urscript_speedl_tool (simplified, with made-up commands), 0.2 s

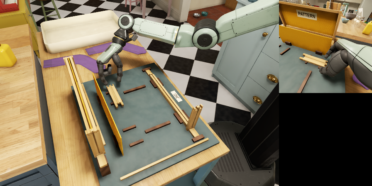R -123 590 636, 15 88 -44, -91 -5 -41, 26, tips 19 25 149, 20 87 150, 8 52 89, -14 48 80. Base. Camera 658, 0 73 69, 100 -1 0

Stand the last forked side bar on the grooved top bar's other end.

speedl(in_tool([-0.028, 0.025, 0.059, 0.00, 0.00, 0.00]), a=5)
rq_move(198)
set_thumb([0.000, 0.000, 0.000])
set_index([0.000, 0.000, 0.000])
set_middle([0.000, 0.000, 0.000])
set_ring([0.000, 0.000, 0.000])
set_base([0.000, 0.000, 0.00])
